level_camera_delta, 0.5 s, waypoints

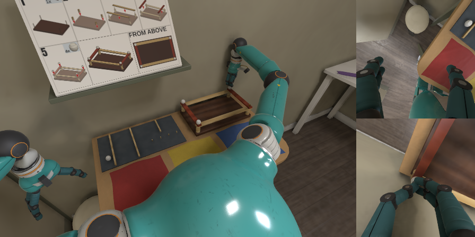R 299 602 918, 0 100 4, -61 3 -79, 0, tips 0 -2 143, 12 5 146, -12 5 146. L -376 535 238, 0 100 1, 60 -1 80, 126, tips 0 75 145, 12 -74 147, -12 -74 147. Base. Camera 719, -2 69 72, 100 3 0

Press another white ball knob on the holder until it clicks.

R500512501500500500501t500526481i500478487m500477486 L500500501 B500500500
